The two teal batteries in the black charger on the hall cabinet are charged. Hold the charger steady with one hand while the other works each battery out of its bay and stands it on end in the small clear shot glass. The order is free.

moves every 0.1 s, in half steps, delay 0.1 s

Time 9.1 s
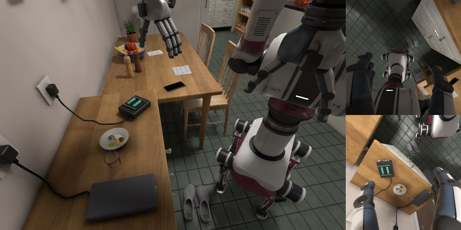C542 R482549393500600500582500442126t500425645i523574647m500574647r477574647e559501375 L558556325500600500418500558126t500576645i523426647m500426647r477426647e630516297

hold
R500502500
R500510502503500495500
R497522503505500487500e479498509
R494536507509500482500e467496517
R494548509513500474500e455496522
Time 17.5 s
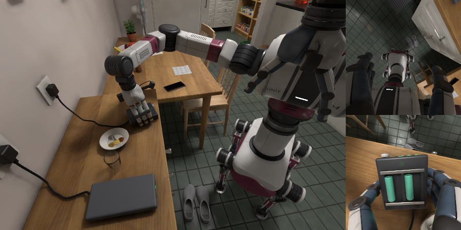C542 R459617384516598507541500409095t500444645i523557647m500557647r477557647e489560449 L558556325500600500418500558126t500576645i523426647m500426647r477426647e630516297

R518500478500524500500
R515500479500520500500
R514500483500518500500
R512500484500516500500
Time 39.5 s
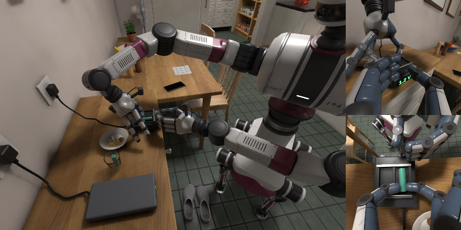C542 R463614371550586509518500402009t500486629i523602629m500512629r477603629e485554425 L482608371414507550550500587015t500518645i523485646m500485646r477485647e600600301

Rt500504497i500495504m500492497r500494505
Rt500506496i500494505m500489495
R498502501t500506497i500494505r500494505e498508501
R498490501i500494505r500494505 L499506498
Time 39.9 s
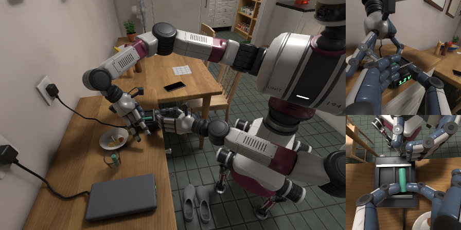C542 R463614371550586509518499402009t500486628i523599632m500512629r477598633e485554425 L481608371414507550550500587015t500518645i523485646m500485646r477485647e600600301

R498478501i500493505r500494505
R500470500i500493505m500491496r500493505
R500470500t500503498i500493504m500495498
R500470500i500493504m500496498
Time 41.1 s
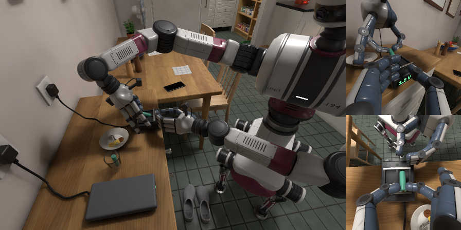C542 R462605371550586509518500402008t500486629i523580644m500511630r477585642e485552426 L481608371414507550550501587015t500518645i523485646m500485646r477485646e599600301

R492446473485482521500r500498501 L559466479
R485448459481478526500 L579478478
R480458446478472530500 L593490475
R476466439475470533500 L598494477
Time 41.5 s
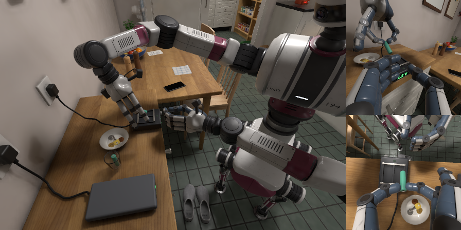C542 R460595366538593505530493405008t500486629i523580644m500512630r477581644e487547425 L492603368413507550550500587015t500518645i523485646m500485646r477484647e606596291

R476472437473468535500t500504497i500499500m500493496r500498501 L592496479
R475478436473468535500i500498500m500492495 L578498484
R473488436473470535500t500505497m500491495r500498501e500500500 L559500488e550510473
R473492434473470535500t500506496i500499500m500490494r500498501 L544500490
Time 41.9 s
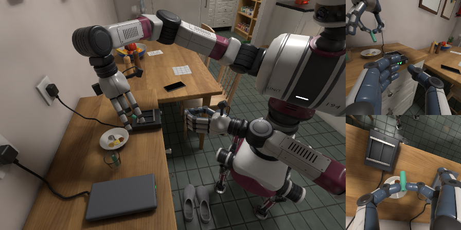C542 R455589352514599494554487417008t500486629i523579644m500512630r477580644e488542423 L511602363413507549550500587015t500518645i523485646m500485646r477484647e620597280

R473498436471470534500t500507496m500489493 L524500496
R473504436471468536500m500488493
R472512438473468535500t500508496r500499500 L500502500
R475516442473470535500i500499501r500499500
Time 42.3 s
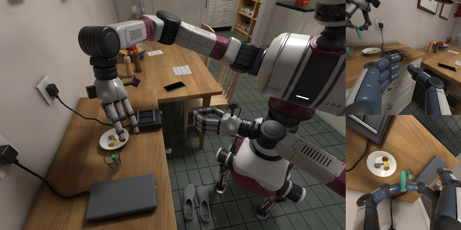C542 R448589336491596473576489436008t500486629i523578644m500511630r477579645e488544423 L517602362414507550550500587015t500518645i523485646m500485646r477484647e625598277

R479522450474474531500
R483526459477476527500
R486530472483480520500
R493532486486486515500
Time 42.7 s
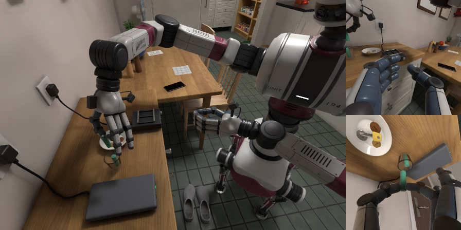C542 R444592327479588456587496452008t500486630i523578645m500511630r477578645e487547425 L517602362414507550550500587015t500518645i523485646m500485646r477484647e625598277

R497522495492492508500
Rt500507496m500489494
Rt500504497m500493496r500499500
Ri500501500m500494497r500501500
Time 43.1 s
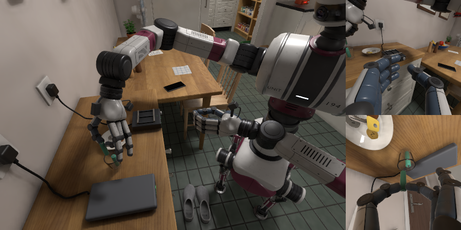C542 R443596324477583450591500458008t500486630i523577645m500511630r477578645e486550428 L517602362414507550550500587015t500518645i523485646m500485646r477484647e625598277

Ri500502499
Rr500502499
Rt500503498i500502499r500501499
R498502501500502498500i500503498m500495497r500503498
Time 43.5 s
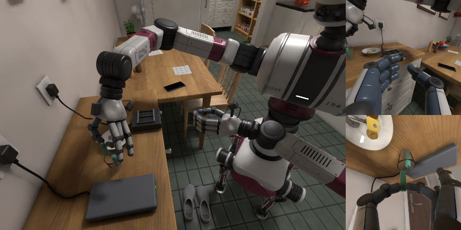C542 R443596324477583450591500458008t500486629i523579645m500512630r477579645e486550428 L517602362414507550550500587015t500518645i523485646m500485646r477484647e625598277

R495508503502502499500i500505497m500496498r500505498
R498520501t500502499i500506497r500507497
R500532500i500507497r500506497e496516501
R500534500i500506497r500505497
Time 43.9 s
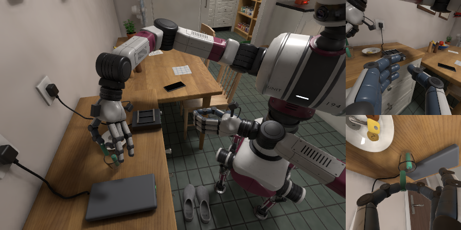C542 R442598325477584451590500457008t500486629i523583642m500511630r477584642e486550427 L517602362414507550550500587015t500518645i523485646m500485646r477484647e625598277

R502532500i500504498r500504497
R502528500r500503498
R502526500
R502518500
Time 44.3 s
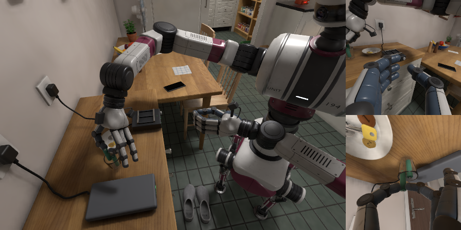C542 R442606325477584451590500457008t500486630i523590639m500511630r477589639e485553427 L517602362414507550550500587015t500518645i523485646m500485646r477484647e625598277

hold
Ri500501499r500501500
hold
hold
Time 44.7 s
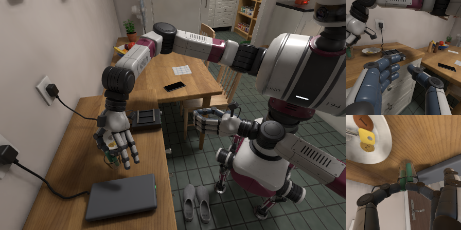C542 R443607325477584451590500457008t500486630i523590639m500511630r477590638e485554428 L517602362414507550550500587015t500518645i523485646m500485646r477484647e625598277

Rt500501499m500498499
Rt500500501i500499501m500500501
Rt500498500i500499501m500502500
Rt500497500m500503500
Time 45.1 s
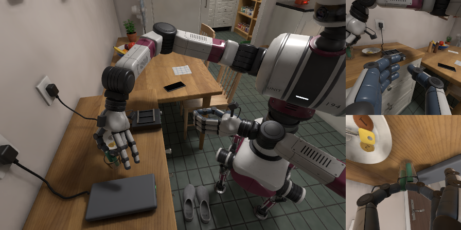C542 R443607325477584451590500457008t500486630i523591638m500511631r477591639e485554428 L517602362414507550550500587015t500518645i523485646m500485646r477484647e625598277

Rt500493500i500503498m500508500r500503498
Rt500493499i500508494r500507495
Ri500510493r500507495
Ri500509493r500507494
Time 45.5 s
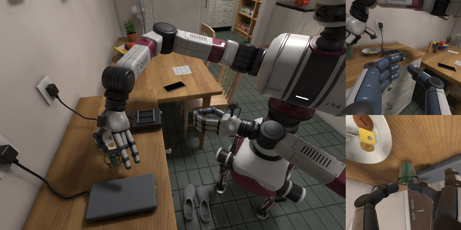C542 R443607325477584451590500457019t500481630i523593637m500517631r477594637e485554428 L517602362414507550550500587015t500518645i523485646m500485646r477484647e625598277

Rt500499500
Ri500503497r500504496
Rr500503497
Ri500501499
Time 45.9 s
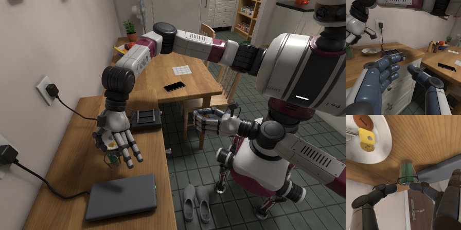C542 R443607325477584451590500457024t500478629i523602630m500519631r477600631e485554428 L517602362414507550550500587015t500518645i523485646m500485646r477484647e625598277

hold
Ri500503498
Ri500504497
R500496500500500498500t500497500i500502498m500504500
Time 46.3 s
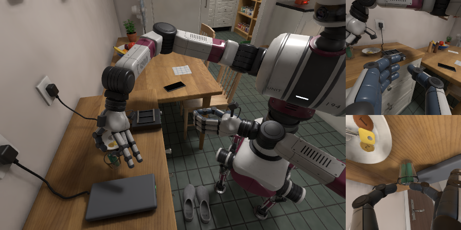C542 R443607325477584451590500457024t500478629i523601631m500519631r477602629e485554428 L517602362414507550550500587015t500518645i523485646m500485646r477484647e625598277

R501476502503504497500t500488501m500513500
R504450509506510493500t500485507i500501499m500520511
R512432528510520486500t500477515m500521515
R521428548515530481500t500476514m500522513
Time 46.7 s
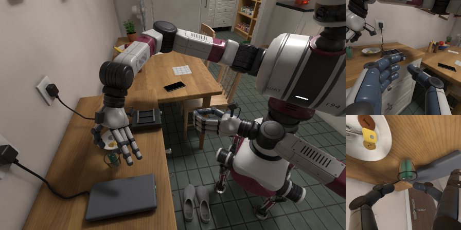C542 R443602326478585453589498454042t500470631i523601631m500530634r477602629e485551427 L517602362414507550550500587015t500518645i523485646m500485646r477484647e625598277

R529440567518536476500m500515506
R534454578521540472500m500508502e509482521
R536472587524544471500t500496501
R538486590524544471500
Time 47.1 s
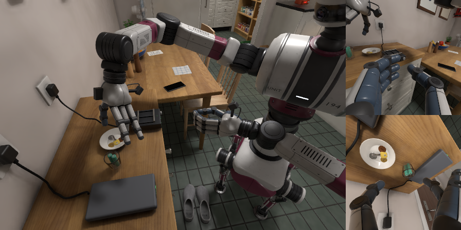C542 R449589339483593468574491433087t500447645i523602630m500552647r477602629e488546431 L517602362414507550550500587015t500518645i523485646m500485646r477484647e625598277

R538498590522544470500t500499500
R538508590522544468500e499522531
R536522589524542469500e496534532
R532536586524542471500
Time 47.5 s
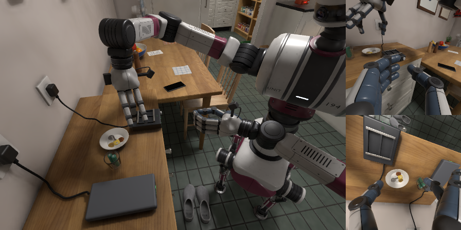C542 R457588358496599486547490412090t500445645i523602630m500553647r477602629e489547438 L517602362414507550550500587015t500518645i523485646m500485646r477484647e625598277

R529546573521538474500
R523554557518532476500
R514556536515524481500
R507548520509514488500
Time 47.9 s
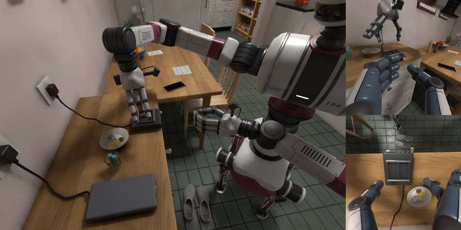C542 R464598375514599500518498402090t500445645i523602630m500553647r477602629e489555446 L517602362414507550550500587015t500518645i523485646m500485646r477484647e625598278

R504528509503506495500
hold
hold
hold
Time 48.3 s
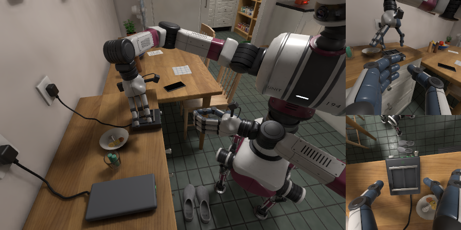C542 R465603376518598502514500401090t500445645i523602630m500553647r477602629e489556446 L517602362414507550550500587015t500518645i523485646m500485646r477484647e625598278

Rt500499500i500500499m500501500r500499501
Rt500494501i500494505m500506501r500492506
Rt500487501i500484511m500509501r500482512
Rt500485501i500483511m500517500r500476515
Rt500486500i500481510m500512500r500479512
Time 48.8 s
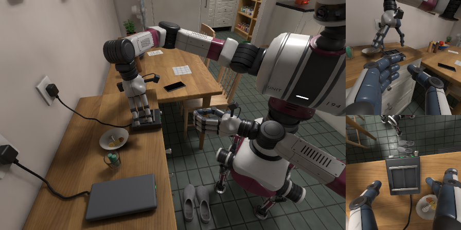C542 R465603376518598502514500401105t500437646i523589640m500560648r477591637e489556446 L517602362414507550550500587015t500518645i523485646m500485646r477484647e625598278

Rt500491499i500489504m500509499
Rt500494498m500505499
hold
hold
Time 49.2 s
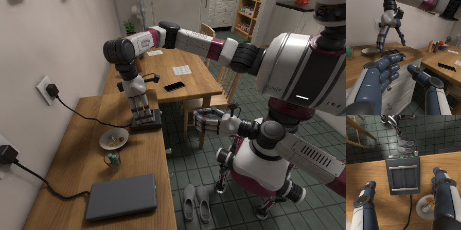C542 R465603376518598502514500401126t500426646i523573648m500572647r477575646e489556446 L517602362414507550550500587015t500518645i523485646m500485646r477484647e625598278

R500520500t500504500i500496500m500495500r500494501
R500542500501500502500t500505500i500495500m500495500r500495500
R500550500t500505500i500495500m500495500r500496500
R500544500t500501500i500501500m500501500r500501500
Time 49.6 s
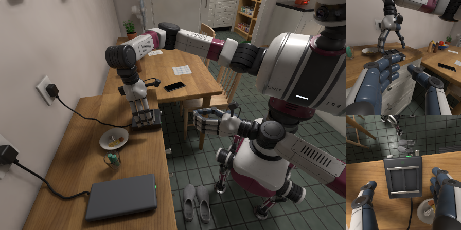C542 R464610376517599503514501401120t500430645i523569647m500568647r477569647e488558447 L517602362414507550550500587015t500518645i523485646m500485646r477484647e625598278

R500538500t500503501i500499500m500498500r500499500
R500534500t500501500i500498500m500499500r500498500
R500522500t500502500i500498500r500499500
Rt500505501i500497500m500498500r500498500
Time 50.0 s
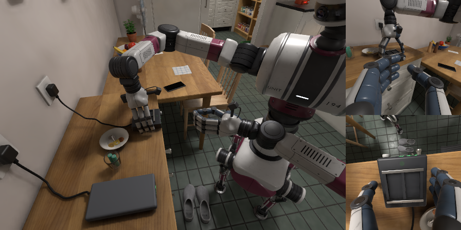C542 R464617376517599503514501401118t500431646i523567647m500567647r477568647e488559447 L517602362414507550550500587015t500518645i523485646m500485646r477484647e625598278

Rt500500499i500501500m500499500r500501500
Rt500503501i500498500m500498500r500498500
Rt500498499i500501499m500501499r500500499
Rt500503499i500496499m500496499r500496499
Ri500496500m500496500r500496500
Rt500504499i500495500m500495500r500495500
Rt500503500i500495500m500494500r500495500
Ri500495500r500495500
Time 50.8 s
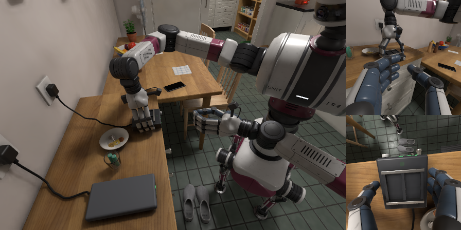C542 R464617376517599503514500401106t500437645i523562647m500561647r477562647e488560447 L517602362414507550550500587015t500518645i523485646m500485646r477484647e625598278

Rt500502500i500495500m500495500r500495500
Rt500503500i500495500m500499500r500495500
Rt500503500i500495500r500495500
Rt500504500i500501500r500495500
Rt500504500i500501500r500501500
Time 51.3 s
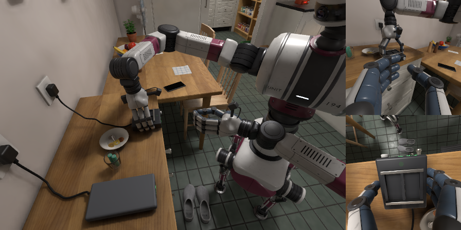C542 R464617376517599503514500401100t500440645i523556646m500557646r477557646e488560447 L517602362414507550550500587015t500518645i523485646m500485646r477484647e625598278

Rt500502500i500497500m500498500r500498500
Rt500508501i500493501m500494501r500494501
Rt500514501i500490501m500491501r500489501
Rt500517501i500489501m500490501r500489501
R498500501t500518501i500489501m500490501r500488501
R497500503500496500500
R494500509500492500500
R490500514500486500500
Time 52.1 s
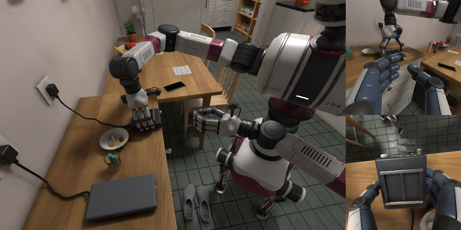C542 R464617377517599503515500401095t500442645i523555647m500555647r477555647e488560447 L517602362414507550550500587015t500518645i523485646m500485646r477484647e625598278

R485500519500482500500
R482500522500478500500
R479500526500474500500
R479500528500470500500
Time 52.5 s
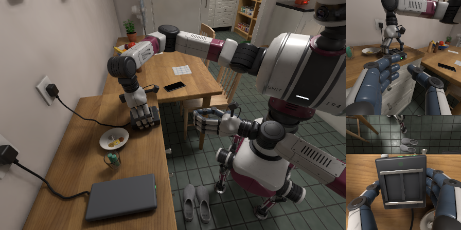C542 R462617380516599505527500404095t500442645i523554647m500555647r477555647e488560448 L517602362414507550550500587015t500518645i523485646m500485646r477484647e625598278

R476500529500468500500
R476500531500466500500
R476500531502466500500
R475500533502466500500
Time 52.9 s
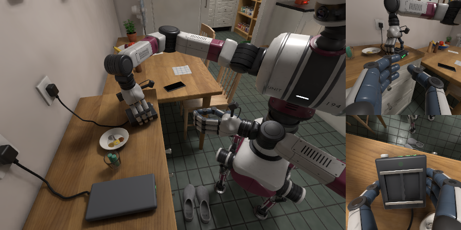C542 R457617386515599508549500413095t500442645i523554647m500555647r477555647e489562450 L517602362414507550550500587015t500518645i523485646m500485646r477484647e625598278

R474500531500466500500
R476500531500468500500
R478500530500470500500
R479500526500472500500
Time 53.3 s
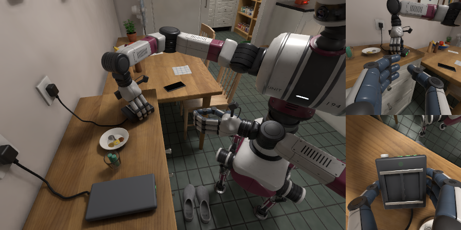C542 R452617393513599512568500427095t500442645i523554647m500555647r477555647e489563452 L517602362414507550550500587015t500518645i523485646m500485646r477484647e625598278

R482500522502476500500
R485500521502480500500
R488500516500484500500
R491500510500490500500
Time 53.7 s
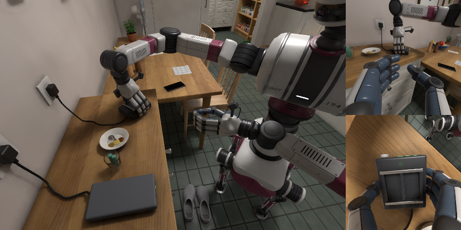C542 R448617398510598514581500441095t500442645i523554647m500555647r477555647e490564453 L517602362414507550550500587015t500518645i523485646m500485646r477484647e625598278

R495500505500494502500
hold
R500500500500500500500
hold
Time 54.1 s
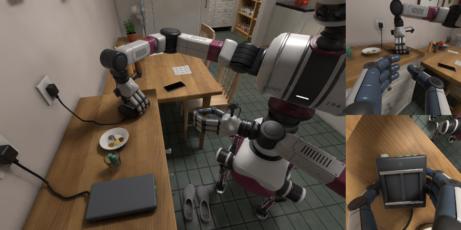C542 R447617399509599514584500445095t500442645i523554647m500555647r477555647e490565454 L517602362414507550550500587015t500518645i523485646m500485646r477484647e625598278

hold
Rt500509501i500495500m500496500r500495500 Lt500508500i500491500m500491500r500491500
Rt500501500i500501500m500501500r500501500 Lt500512500i500487500m500487500r500488500
Rt500499500i500502500m500502500r500502500 Lr500489500
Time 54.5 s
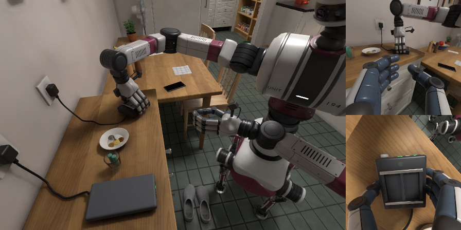C542 R447617399509599515584500445096t500441645i523555647m500555647r477555647e490564454 L517602362414507550550500587022t500521645i523481646m500481646r477481647e625598278

Rt500497500i500503500m500503500r500503500
Rt500496500i500504500m500504500r500503500
Rt500493500i500507500m500508500r500507500
Rt500493500i500510500m500510500r500510500
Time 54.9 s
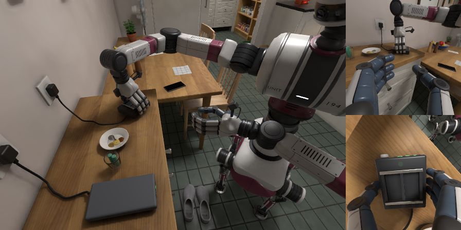C542 R447617399509598515584500445103t500438645i523558647m500559647r477558647e490564454 L517602362414507550550500587039t500529645i523472646m500472646r477472647e625598278

Rt500493500
Rt500496500
hold
hold
hold
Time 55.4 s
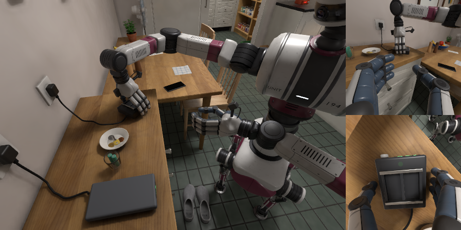C542 R447617399509599515584500445120t500430645i523568647m500568647r477568647e490564454 L517602362414507550550500587040t500530645i523472646m500472646r477472647e625598278

R500486500
R500460500
R500432498
R503410497498500501500e496480491
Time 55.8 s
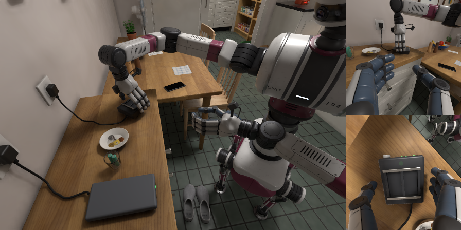C542 R447611399509599514584500445120t500430645i523568647m500568647r477568647e490564453 L517602362414507550550500587040t500530645i523472646m500472646r477472647e625598278

R506402491493500504500e499480494
R510406484490500508500e501478494
R513418481490500508500e499482494
R513438482490500506500
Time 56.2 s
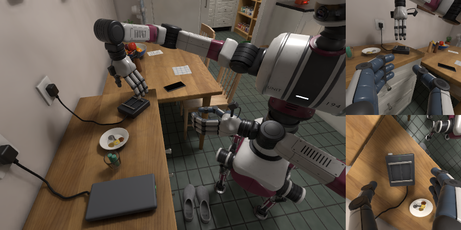C542 R448591397505600509584501445120t500430645i523568647m500568647r477568647e490559452 L517602362414507550550500587040t500530645i523472646m500472646r477472647e625598277

R507462487493500504500
R503482497
hold
R498500500
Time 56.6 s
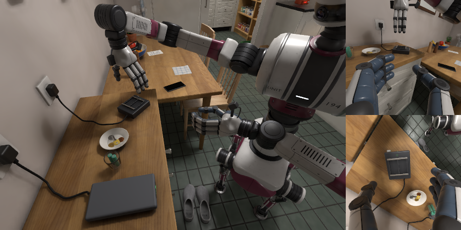C542 R450584395502600504584501445120t500430645i523568647m500568647r477568647e490557452 L517602362414507550550500587040t500530645i523472646m500472646r477472647e625598277

hold
hold
hold
hold
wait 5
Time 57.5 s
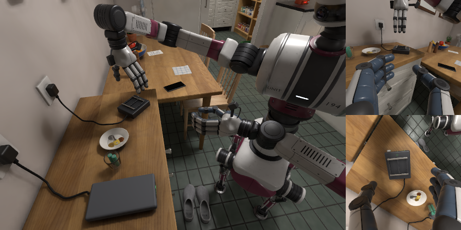C542 R449584395502600504584500445120t500430645i523568647m500568647r477568647e490557452 L517602362414507550550500587040t500530645i523472646m500472646r477472647e625598277

hold
hold
hold
hold
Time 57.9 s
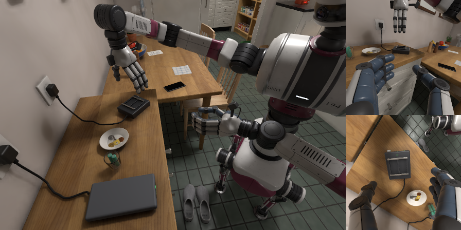C542 R449584395502600504584500445120t500430645i523568647m500568647r477568647e490557452 L517602362414507550550500587040t500530645i523472646m500472646r477472647e625598277

done
